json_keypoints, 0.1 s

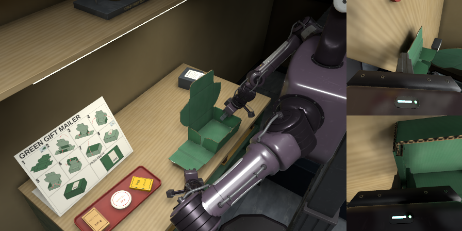R 405 -290 41, 43 4 -90, 14 98 11, 9. L 387 133 60, 49 -65 -57, 34 -46 82, 0. Base. Camera 64 793 1076, 37 -63 -68, -87 -50 -1
{"right": {"points": [353.0, -294.2, 149.2, 402.9, -303.9, 39.5, 406.9, -275.6, 42.7]}, "left": {"points": [327.5, 211.6, 128.2, 390.2, 128.5, 67.8, 383.3, 137.6, 51.3]}, "base": [0.0, 0.0, 0.000]}

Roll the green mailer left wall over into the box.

{"right": {"points": [353.1, -294.2, 148.5, 403.8, -299.2, 39.3, 406.6, -279.6, 41.6]}, "left": {"points": [327.1, 212.7, 120.3, 389.9, 129.5, 59.9, 383.1, 138.6, 43.5]}, "base": [0.1, 0.0, 0.000]}
